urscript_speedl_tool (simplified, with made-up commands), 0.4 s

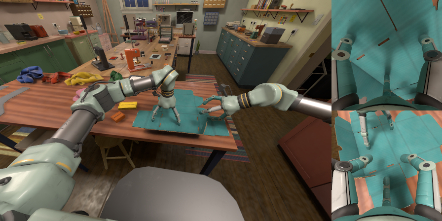R 199 377 404, -68 64 35, 68 39 62, 71, tips 0 -44 147, 38 22 147, -38 21 147. L 7 450 439, 0 100 0, 19 0 98, 142, tips 0 82 146, 71 -41 146, -71 -41 146. Base. Camera 465, 0 68 73, 100 0 0

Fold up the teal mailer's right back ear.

right: speedl(in_tool([0.045, 0.183, 0.043, -0.26, 0.08, 0.23]), a=5)
right: rq_move(126)
right: set_thumb([0.000, 0.000, 0.000])
right: set_index([0.000, 0.000, 0.000])
right: set_middle([-0.001, 0.002, 0.000])
left: speedl(in_tool([0.001, 0.001, 0.001, 0.00, 0.00, 0.00]), a=5)
left: rq_move(17)
left: set_thumb([0.000, 0.000, 0.000])
left: set_index([-0.001, 0.002, 0.001])
left: set_middle([-0.003, -0.001, 0.001])
set_base([0.000, 0.000, 0.000])
